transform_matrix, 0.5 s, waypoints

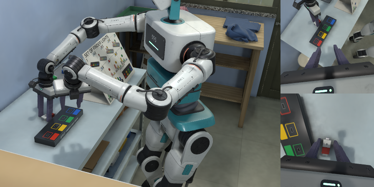R 611 -193 15, 12 7 -99, 52 -86 0, 50. L 527 87 233, 0 -50 -87, -100 0 0, 50. Base. Camera 708 1246 962, -33 -80 -50, -93 35 4
right matrix: 0.848 0.518 0.117 0.611 0.513 -0.856 0.067 -0.193 0.135 0.003 -0.991 0.015; gripper: 0.050
left matrix: -0.004 -1.000 -0.001 0.527 -0.867 0.004 -0.498 0.087 0.498 -0.001 -0.867 0.233; gripper: 0.050
base: 0.000 0.000 0.000

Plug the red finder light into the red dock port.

right matrix: 0.847 0.518 0.117 0.611 0.513 -0.855 0.068 -0.193 0.135 0.003 -0.991 0.016; gripper: 0.018
